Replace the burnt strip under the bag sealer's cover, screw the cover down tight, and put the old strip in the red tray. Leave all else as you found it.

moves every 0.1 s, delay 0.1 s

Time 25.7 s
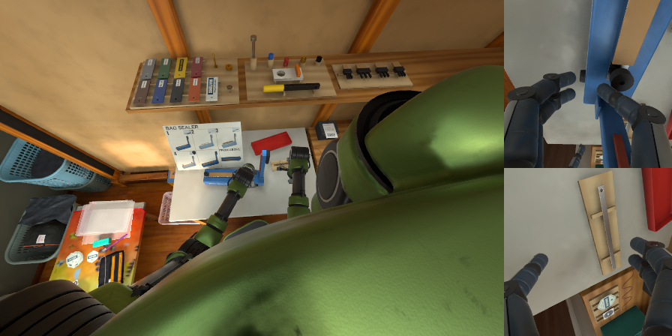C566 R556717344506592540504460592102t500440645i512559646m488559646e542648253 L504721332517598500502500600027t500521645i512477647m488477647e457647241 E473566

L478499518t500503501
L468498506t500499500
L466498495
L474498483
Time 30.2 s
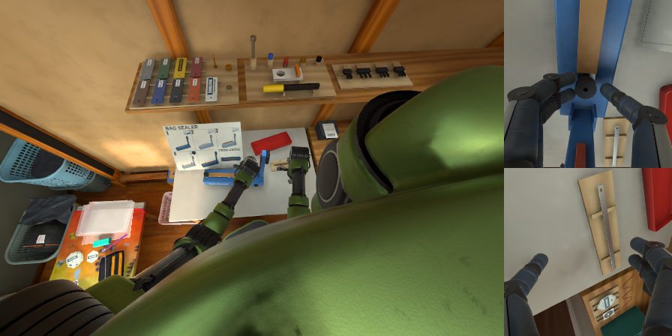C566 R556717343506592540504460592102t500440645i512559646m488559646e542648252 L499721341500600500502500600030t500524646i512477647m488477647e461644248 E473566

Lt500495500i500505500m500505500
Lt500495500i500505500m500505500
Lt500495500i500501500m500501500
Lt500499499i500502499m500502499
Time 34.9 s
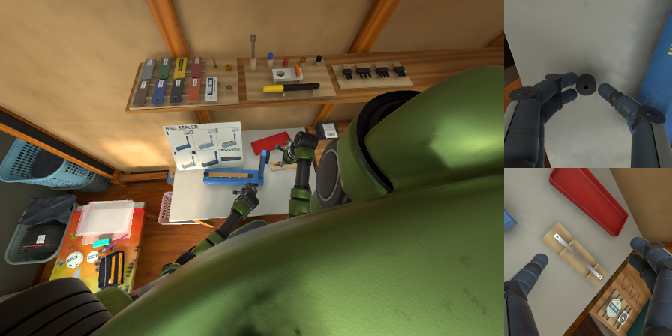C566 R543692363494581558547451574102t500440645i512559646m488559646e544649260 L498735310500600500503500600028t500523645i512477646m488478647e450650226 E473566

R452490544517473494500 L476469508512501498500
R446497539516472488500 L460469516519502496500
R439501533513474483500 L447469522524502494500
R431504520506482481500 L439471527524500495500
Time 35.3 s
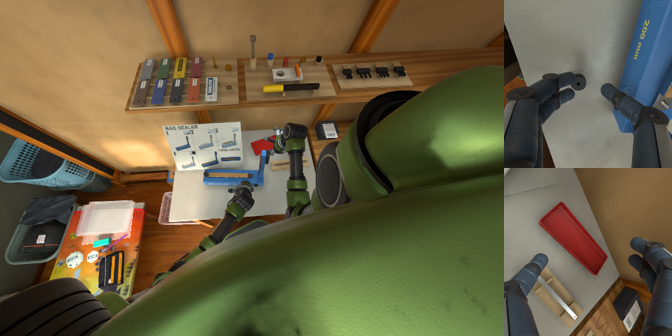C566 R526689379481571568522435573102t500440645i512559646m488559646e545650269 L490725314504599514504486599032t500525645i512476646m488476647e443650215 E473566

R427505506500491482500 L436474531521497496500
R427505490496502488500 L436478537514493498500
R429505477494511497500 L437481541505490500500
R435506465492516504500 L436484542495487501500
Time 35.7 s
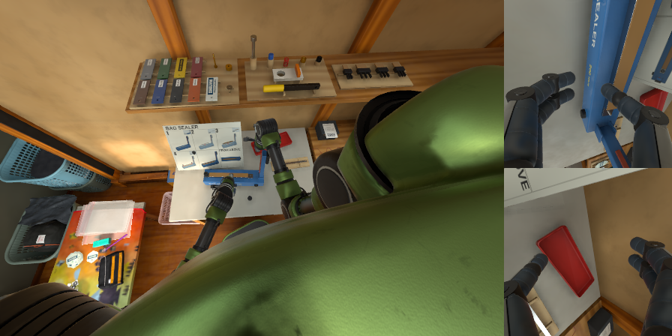C566 R499691380490574567504433575102t500440645i512559646m488559646e542649278 L467715328507593535497465594032t500525645i512476646m488476647e444649210 E473566

R442509456490517508500 L434488539487486502500
R454519448485512507500 L433492534479485501500
R466528444480505504500 L435497527475485501500
R479537442476497501500 L446505519477487501500
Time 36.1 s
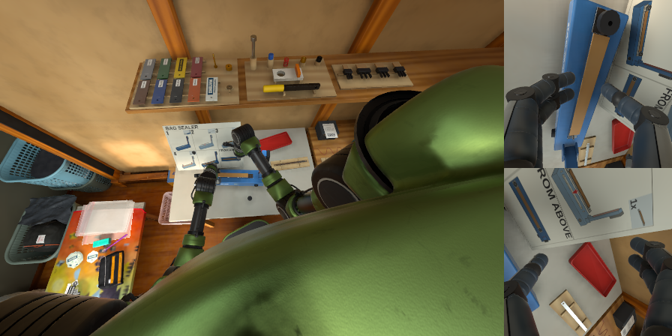C566 R483695367495581559520443580102t500440645i512559646m488559646e539649278 L448713338502598520484480597032t500525645i512476646m488476647e447650227 E473566

R488543443474491499500 L461511512482491501500
R495546447474488498500 L478510506489495501500
R498546452476488499500
R500541463481490500500
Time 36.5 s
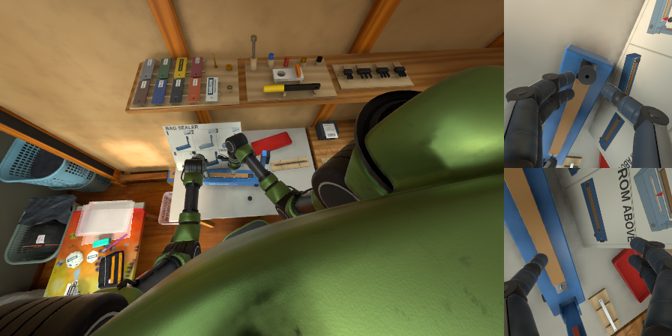C566 R479712346492595530510471595102t500440645i512559646m488559646e539649278 L435716342500600500474500597032t500525645i512476646m488476647e446648239 E473566

R500534474487493500500 L500500499
R500521486
hold
R500503497
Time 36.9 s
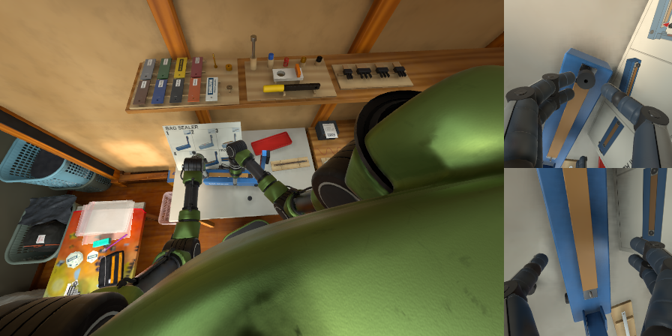C566 R478721339490598519504482598102t500440645i512559646m488559646e538649280 L435716342500600500474500597032t500525645i512476646m488476647e445648240 E473566

R500501498499500500500
hold
hold
hold
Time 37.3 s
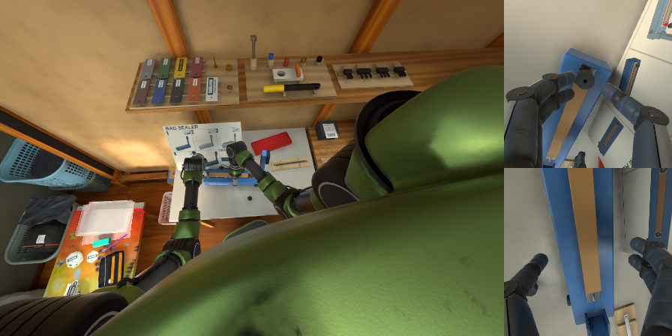C566 R478721339490598518504483598102t500440645i512559646m488559646e538649280 L435716342500600500474500597032t500525645i512476646m488476647e445648240 E473566

R501509500 L500506499497501499500
R501519500 L500513499493502498500
R501525501 L500515500
R500525502 L500513500496501499500
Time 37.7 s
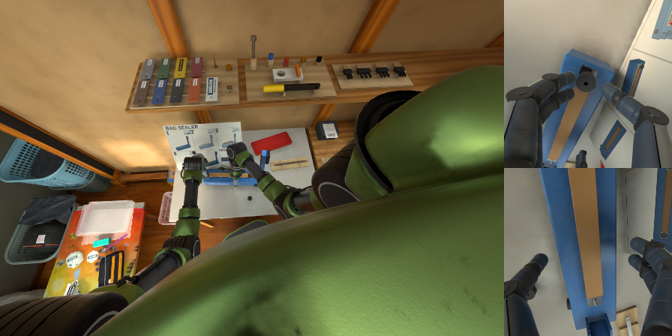C566 R479726339490598517504483598102t500440645i512559646m488559646e537649281 L435720342501600495476505597032t500525645i512476646m488476647e445647243 E473566

R499523502 L500508499
R498520502
R499514501
hold
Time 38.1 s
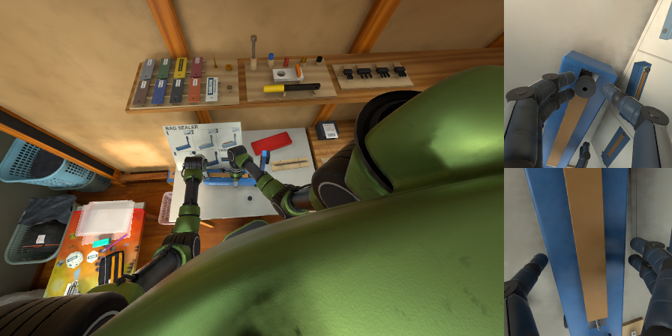C566 R478734340490598517504483598102t500440645i512559646m488559646e535648283 L435722342501600494476507597032t500525645i512476646m488476647e445647244 E473566

hold
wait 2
Rt500506500i500494500m500494500 Lt500496500i500504500m500505500
hold
Ri500494500m500494500 Lt500496500i500504500m500505500
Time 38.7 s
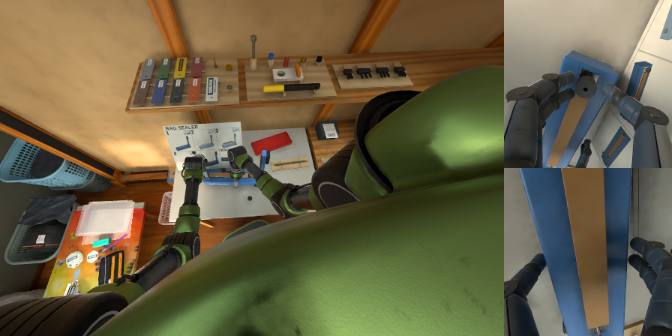C566 R478734340490598518504483598094t500444645i512555646m488555646e535648283 L435722342501600494476507597027t500523645i512479646m488479647e445647244 E473566

Rt500506500i500494500m500494500 Lt500496500i500504500m500505500
Rt500506500i500494500m500494500 Lt500496500i500504500m500505500
Rt500506500i500494500m500494500 Lt500496500i500504500m500500499
Rt500500501i500494500m500494500 L500499500t500496500i500505500m500499499
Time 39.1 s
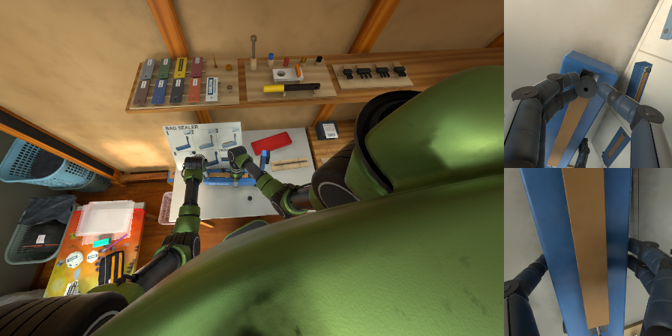C566 R478734340490598518504483598084t500448645i512550646m488550646e535648283 L435722342501600494476507597020t500519645i512482646m488481647e445647244 E473566

Rt500504501i500497501m500497501 Lt500498499i500502499m500504498
Rt500511500i500493500m500493500 Lt500493497i500505498m500510498
Rt500518499i500489500m500489500 Lt500491496i500508497m500512497
Rt500519499i500487500m500487500
Ri500486500
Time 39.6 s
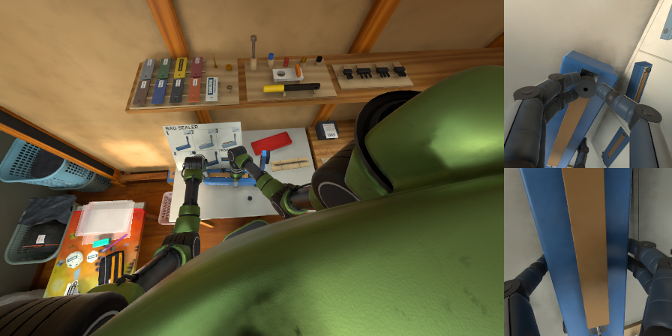C566 R478734340490598517504483598081t500450645i512548646m488548646e535648283 L435722342502600494476507597017t500517645i512483646m488482647e445647244 E473566

Rm500486500 L500499500500497500500
L500499500500490500500
L500499500500483500500t500491497i500508497
L500499499500479500500t500490496i500509496m500511496
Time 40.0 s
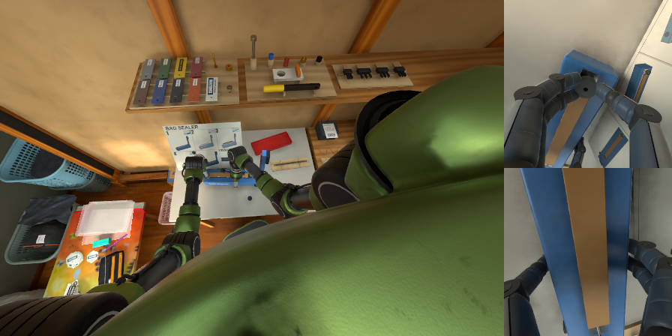C566 R478734340490598517504483598081t500450645i512548647m488548647e535648284 L435722342502600493467507594017t500517644i512483646m488483647e445646245 E473566

L499499499500478500500t500491497i500508497m500510497
L499499499500478500500t500492497m500509497
L499498499500478500500i500507498
L499499499500478501500
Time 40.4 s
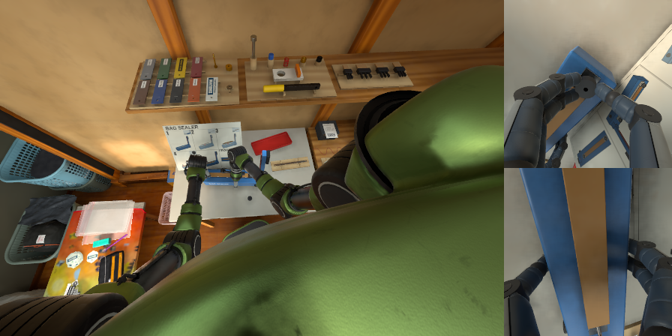C566 R478734340490598517504483598081t500450645i512548647m488548647e535648283 L434722342504600494444507583017t500517644i512483646m488483646e446646246 E473566

L500499499500478501500
L499499499500478501500t500491497i500508497
L499499499500477500500t500490496i500509497m500511497
L499499499500477500500t500492497i500508497m500509497
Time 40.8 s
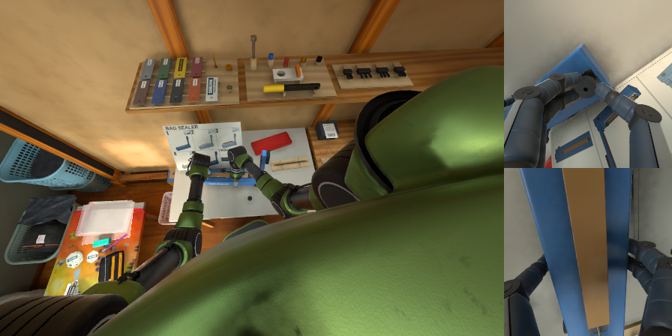C566 R478734340490598517504483598081t500450645i512548647m488548647e535648283 L434722342505600495425507566016t500516644i512483646m488483647e446645248 E473566

L500499499500478500500t500491497i500509497m500510497
L500499499500478500500t500489496i500510496m500511496
L500499499500482500500t500488495i500511496m500513496
L500499499500488500500
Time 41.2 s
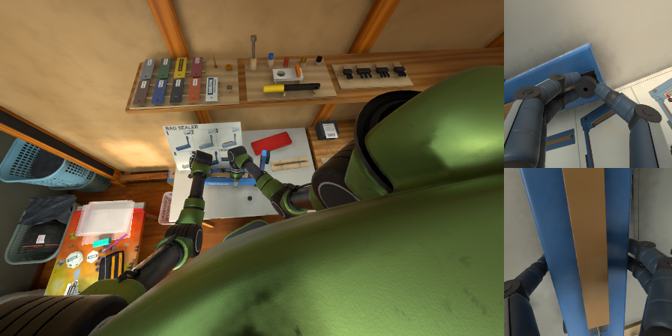C566 R478734340490598517504483598081t500450645i512548647m488548647e535648283 L434722342506600497411507545016t500516644i512484646m488483647e447644251 E473566

Lm500512496
Lt500493497i500507497m500508497
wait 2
Lt500496499i500504499m500504499
Lt500499500i500500501m500500501
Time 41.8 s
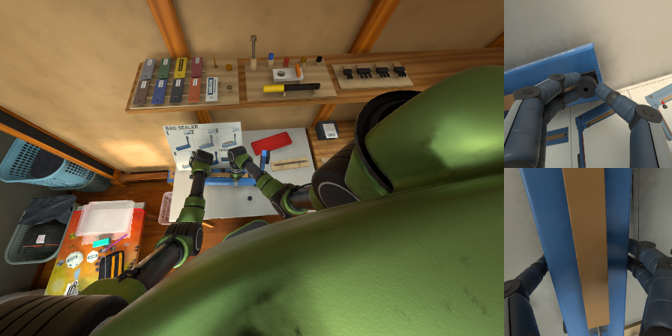C566 R478734340490598517504483598081t500450645i512548647m488548647e535648283 L434722342506600497409507541019t500518645i512482647m488482647e447644252 E473566

Lt500501500i500498500m500499500
Lt500502500i500497500m500498500
Lt500504500i500496500m500497500
L500499499i500497500m500496500
hold
Lt500502500
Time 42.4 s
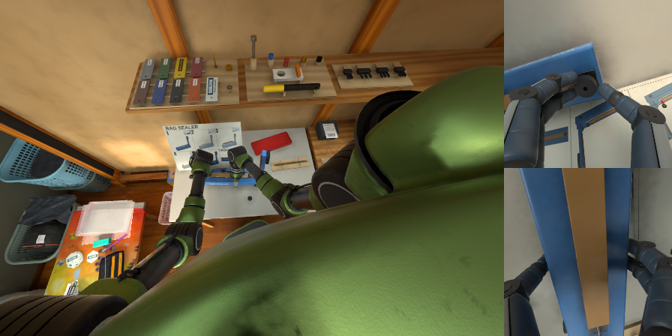C566 R478734340490598517504483598081t500450645i512548647m488548647e535648283 L434722342506600497409507541027t500522645i512478646m488477647e447644252 E473566

Lt500502500i500499500
Li500499500
L500499495501505500500i500499500
L499498487504515499500t500501500i500499500
L500497479506523498500t500501501
L503498472507528497500
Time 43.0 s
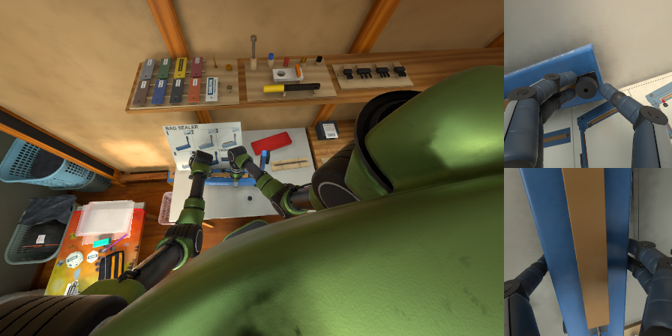C566 R478734340490598517504483598081t500450645i512548647m488547647e535648283 L434721340507600499413507549029t500524645i512477647m488477647e446646245 E473566

L509498474508529497500
L518499481508530497500
L523499494508530497500
L524499509508530496500
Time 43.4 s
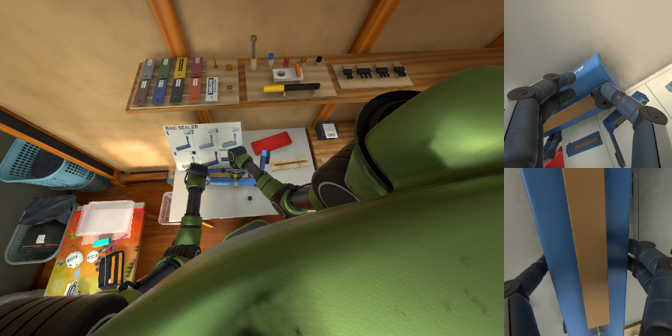C566 R478734341490598518504483598081t500450645i512548647m488548647e535648284 L437721332510599504435504576030t500524646i512477647m488477647e447649231 E473566

L518498521507525497500
L506500526505516498500t500505501
L491501522t500506501
L478501513
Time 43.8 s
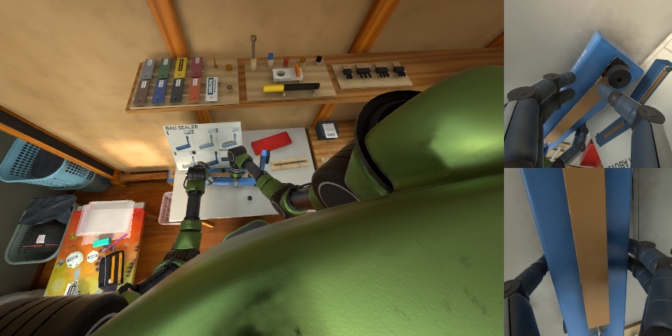C566 R478734340490598517504483598081t500450645i512548647m488548647e534648284 L442721338515599507456500590029t500523645i512477647m488477647e446649234 E473566

L472500499
L472500486
L479500477t500499500
L492500473t500497499
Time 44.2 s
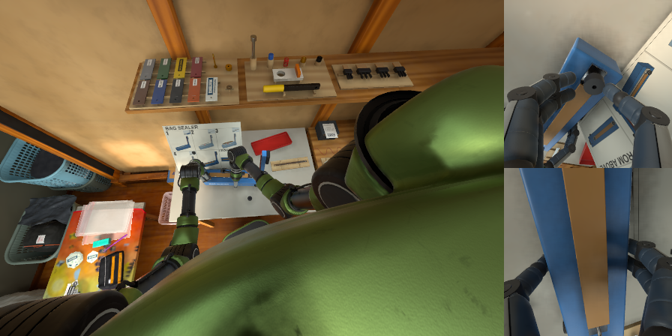C566 R478734340490598518504483598081t500450645i512548647m488548647e535648283 L434721338515598508458499591034t500529646i512477647m488477647e445649233 E473566

L508500477t500496499
L522499485t500496499
L529499498
L531498513t500497500
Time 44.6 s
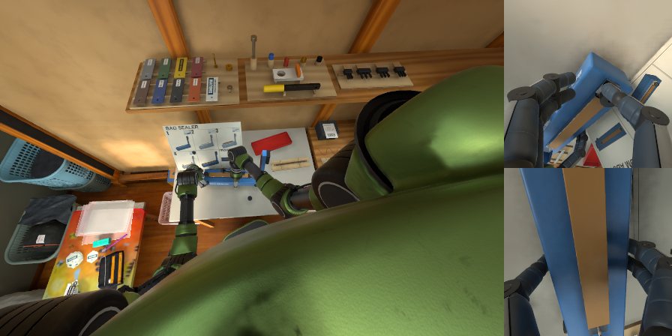C566 R478734341490598518504483598081t500450645i512548647m488548647e535648284 L436721331515599508457500590030t500524645i512477647m488477647e446650227 E473566

L523498524
L509499528t500504501
L493500523t500506502
L479500512
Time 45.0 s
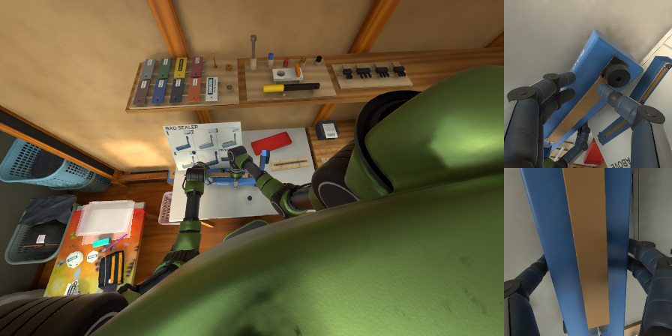C566 R478734340490598517504483598081t500450645i512548647m488548647e534648284 L442721338515599508457500590027t500521645i512477647m488477647e446649234 E473566

L472500498t500504501
L471500486
L479500477
L492500473t500497499
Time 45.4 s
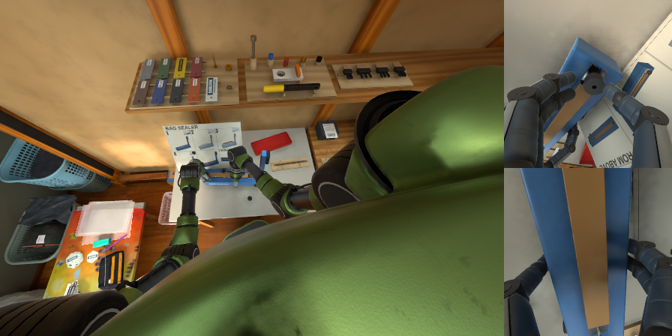C566 R478734340490598517504483598081t500450645i512548647m488548647e535648283 L434721338515598508457500590034t500528646i512477647m488477647e445649233 E473566

L508499477t500496499
L522499485
L529499498
L532498513t500498500
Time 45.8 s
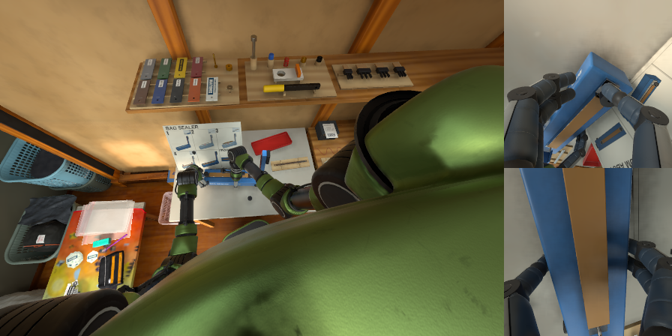C566 R478734341490598518504483598081t500450645i512548647m488548647e535648284 L436721331515599508457500590030t500524645i512477647m488477647e446650227 E473566

L523498524
L509499528t500504501
L493500523t500505501
L479500513t500505501
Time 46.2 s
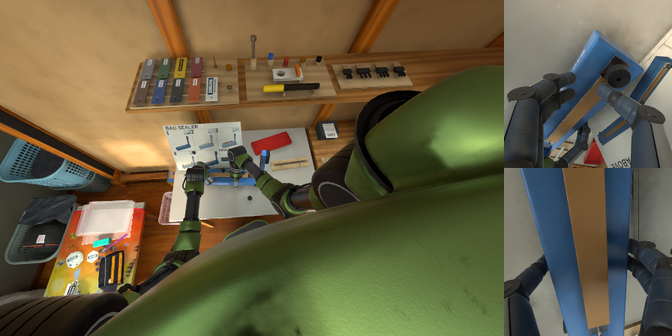C566 R478734340490598517504483598081t500450645i512548647m488548647e534648284 L442721338515599508457500590028t500522645i512477647m488477647e446649234 E473566

L472500499
L471500486
L479500477
L492500473t500497500
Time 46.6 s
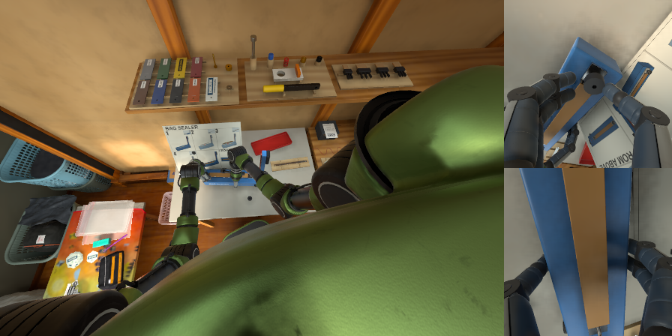C566 R478734340490598517504483598081t500450645i512548647m488548647e535648283 L434721338516598508457500590034t500528646i512477647m488477647e445649233 E473566

L508500477
L522499485t500497499
L529498498t500497499
L532498513t500497499
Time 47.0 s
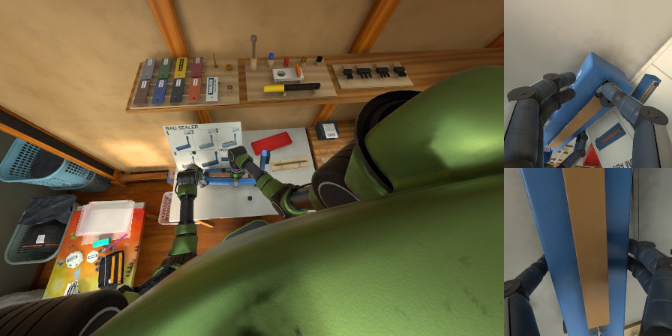C566 R478734341490598518504483598081t500450645i512548647m488548647e535648284 L436721331515599507457500590031t500525645i512477647m488477647e446650227 E473566

L523497524
L509499528
L493500523t500505502
L479501512
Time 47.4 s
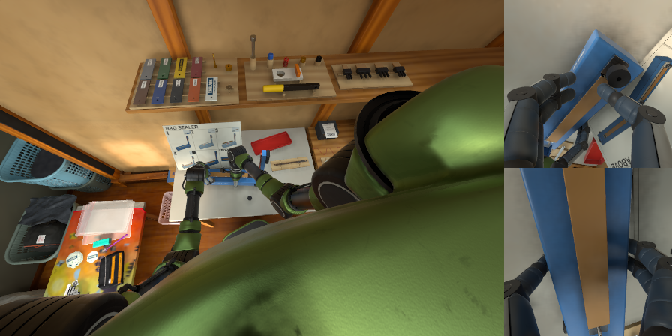C566 R478734340490598517504483598081t500450645i512548647m488548647e534648284 L442721338515599508457500590027t500521645i512477647m488477647e446649234 E473566

L472500498t500504501
L471500486
L479500477
L492500473t500497499
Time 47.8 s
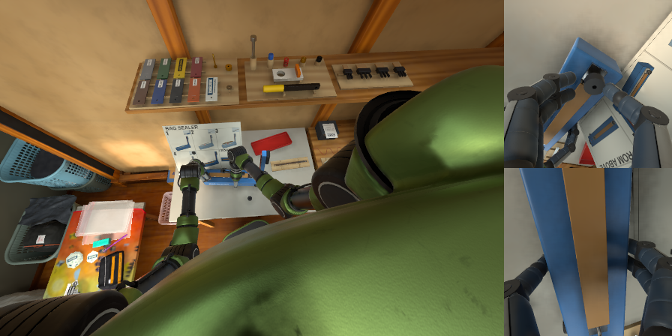C566 R478734340490598517504483598081t500450645i512548647m488548647e535648283 L434721338516598508457500590034t500528646i512477647m488477647e445649233 E473566

L508499477t500496499
L522499485
L529498498t500497500
L532498513
